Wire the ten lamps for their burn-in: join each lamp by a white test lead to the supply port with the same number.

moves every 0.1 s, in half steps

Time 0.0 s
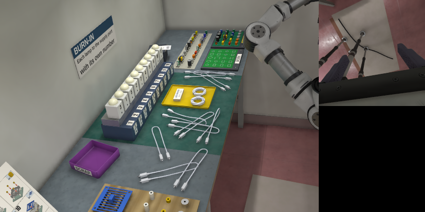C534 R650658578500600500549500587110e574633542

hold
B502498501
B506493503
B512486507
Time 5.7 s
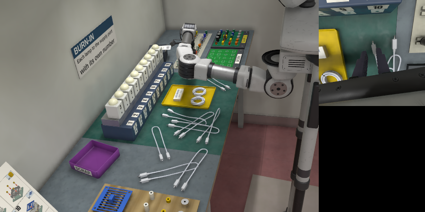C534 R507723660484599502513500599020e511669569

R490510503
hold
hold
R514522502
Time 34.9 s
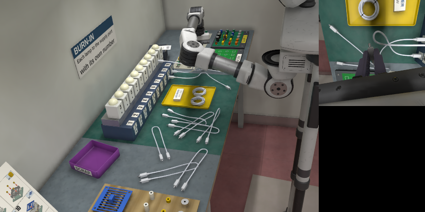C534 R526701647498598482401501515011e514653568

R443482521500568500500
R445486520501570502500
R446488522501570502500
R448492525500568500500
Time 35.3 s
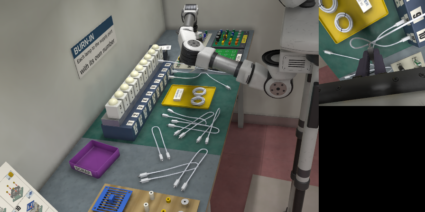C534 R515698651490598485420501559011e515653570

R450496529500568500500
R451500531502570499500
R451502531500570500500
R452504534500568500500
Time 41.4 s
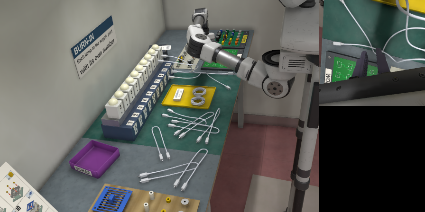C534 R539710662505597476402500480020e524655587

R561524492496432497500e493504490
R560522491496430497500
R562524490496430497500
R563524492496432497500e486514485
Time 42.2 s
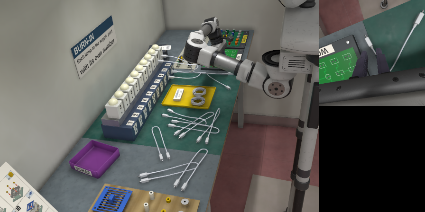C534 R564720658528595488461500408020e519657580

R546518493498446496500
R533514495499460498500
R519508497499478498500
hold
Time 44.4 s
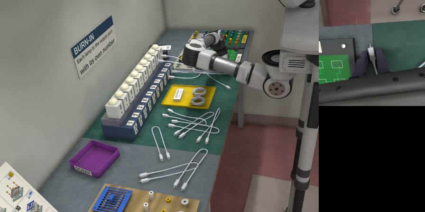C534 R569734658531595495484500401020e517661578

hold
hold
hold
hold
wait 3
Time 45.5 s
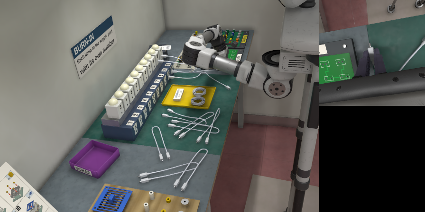C534 R566725655530595491470500405011e517658576

R461462457500560500500
R458474451500566500500
R456480450500568500500
R456482450500566500500
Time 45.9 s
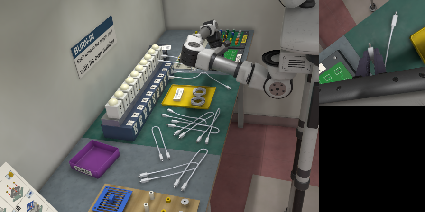C534 R558719645523595479431501427011e515657572

R453484454498566501500
R452486457498566501500
R447488459497566499500
R444490463499568498500
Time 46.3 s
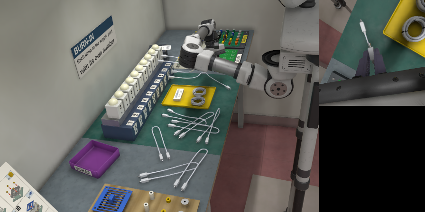C534 R547716636511595471406500466011e514656567

R441494466500568500500
R439496470500566500500e494486470
R435498472500566500500e499470467
R433498473500566500500e498476463
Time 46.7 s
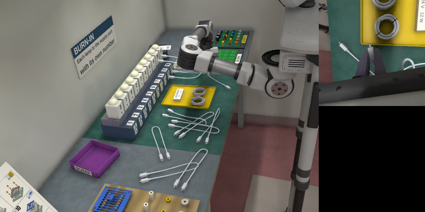C534 R535715630497595469401501513011e512653561

R433500477500566500500e492492461
R435502481500568500500
R436506487500568500500
R436506491500568500500
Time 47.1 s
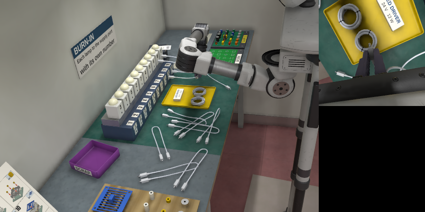C534 R521715626483595474418500557011e510653553

R437508499499566498500
R438510506500566500500
R437514513500566500500
R439516516500568500500
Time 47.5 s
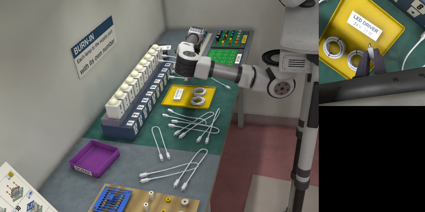C534 R508717627473595485453501588011e509655547

R440516518502568499500
R443518519502566499500
R446524526502564499500
R450530535499562498500
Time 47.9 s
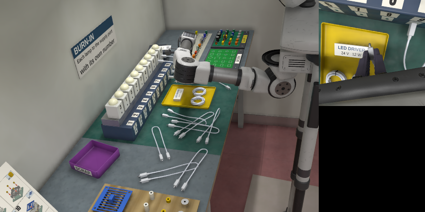C534 R496721631470595499498500600011e507659542

R457532539499556498500
R467532536499546498500
R480520523502528499500
hold
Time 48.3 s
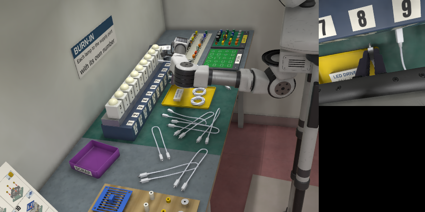C534 R489728638473596508530501595011e506664543

hold
hold
hold
hold
R490500503501500502500
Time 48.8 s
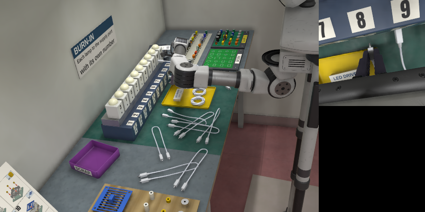C534 R489727638472596509530500595011e506664543

R483500506
R481500507501500502500
R483500506
R485500505
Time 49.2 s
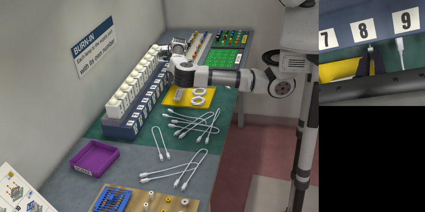C534 R485727640471595509530500595011e506665544

R485500505
R482500504
R480500505
R478500506
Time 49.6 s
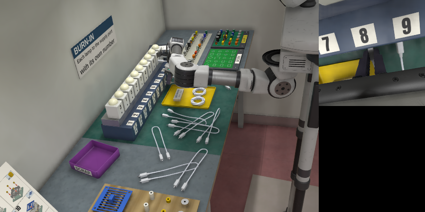C534 R483727640473596509530500595011e506665545

R478500506
hold
R487500504503500505500
R490500503
R496500500
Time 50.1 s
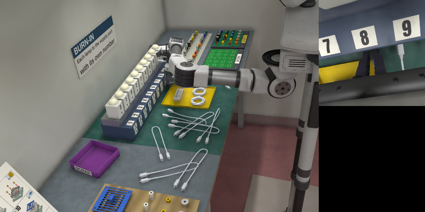C534 R483728640472596509531500595011e506665545

R500500500
hold
R502500499
hold
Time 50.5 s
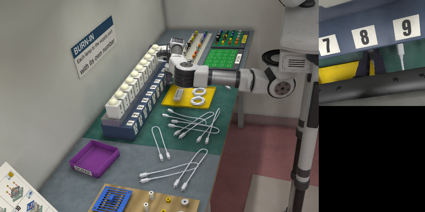C534 R483728640471595509530500595011e506665545

hold
R502500499499500498510
R502500499499500498509
hold
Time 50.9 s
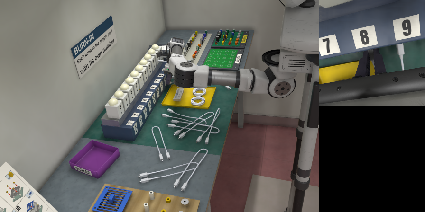C534 R483728640471595509531500595011e506665545

hold
hold
hold
R502496499
R508476494
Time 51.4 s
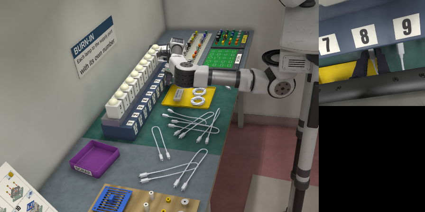C534 R483727640471595509531500595020e506665545

R517458480
R529458446498500496500
R536470409498500492500
R540478382497500488500
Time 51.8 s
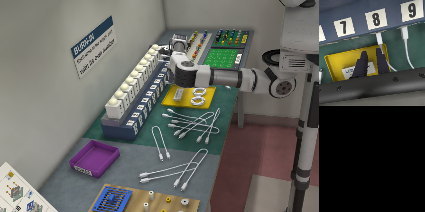C534 R488720630473596509531500595020e507660535

R545478373496500487500e517492380
R546480371496500487500e525496383
R545480369496500487500e535496380
R544480367496500487500e544498381
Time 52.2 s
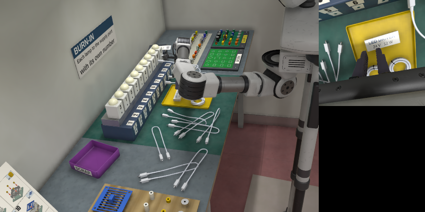C534 R497715604481598507531499595020e512658510

R546480366494500487500
R547482368496500487500
R548482370496500487500
R546480371496500487500
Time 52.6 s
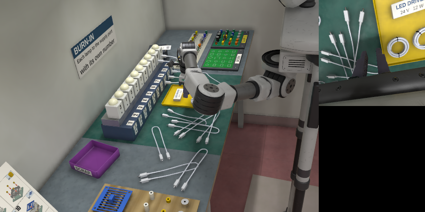C534 R506711577489599504531499595020e524659485

R542480377494500487500
R535484398495500489500
R527490427497500490500
R514496460
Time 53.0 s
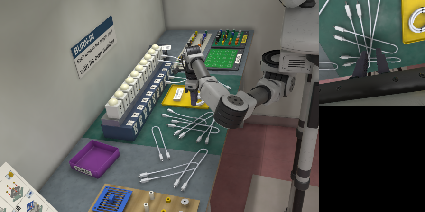C534 R513707556496600502531500595020e539661469

hold
hold
hold
R483508515499506503500
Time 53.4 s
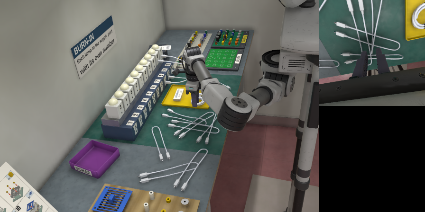C534 R514707554497600501531500595020e540661468

R463516534500514504500
R440526556504522507500
R427532569504526509500
R421536574504528509500
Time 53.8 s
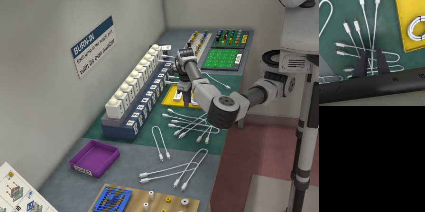C534 R503712564493600503543500590020e531664476

R419538575504530509500
R419536575507530510500
R424534573507528510500
R438528559506522508500
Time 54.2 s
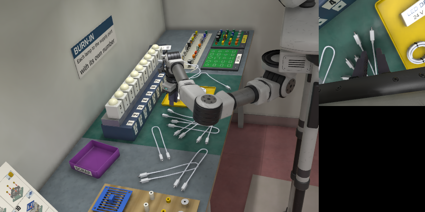C534 R487720579489599509561500579020e520669488

R454520543504516505500
R476510523504508503500
hold
R498500501
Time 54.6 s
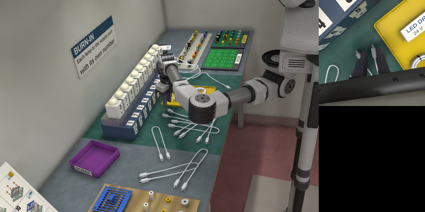C534 R481723585488599512567499575020e517671493

hold
R502502499
R506518495500504500500
R512534492500508500500
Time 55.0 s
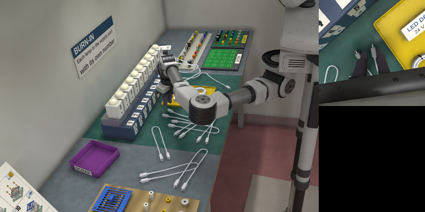C534 R482725585488599512568500573020e517672493

R513542489500508500500
R511540490
R506534495500502500500
R502528499500502500480
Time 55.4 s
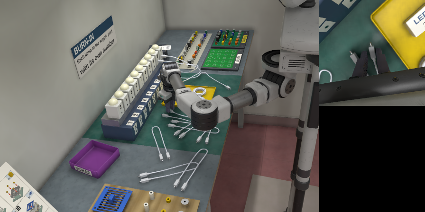C534 R484733583488599512570500571020e518676490

hold
R500506500
R500500500
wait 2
R500496500
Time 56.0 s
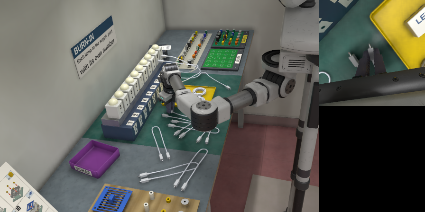C534 R484734583488599512570500571011e518677490

R504474505500502500500
R513448509500506500500
R532432524500512500500
R553430541500516500500
